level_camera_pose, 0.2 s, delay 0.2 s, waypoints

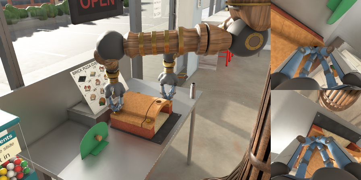R 187 655 1239, -1 100 -1, -76 -2 -64, 8, tips 0 -14 180, 12 0 180, 0 14 180, -12 1 180. L -143 657 1118, 0 100 3, -66 2 -75, 1, tips 0 10 177, 10 -2 177, -3 -10 178, -13 2 179. Base. Camera 787, -2 43 90, 100 4 0
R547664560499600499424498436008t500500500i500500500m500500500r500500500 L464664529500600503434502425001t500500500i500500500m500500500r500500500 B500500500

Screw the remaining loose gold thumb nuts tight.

R547667560499600499423499436000t500512493i483500490m500483490r517499490 L465668529501600502434502425000t500492495i485502491m504516490r519498489
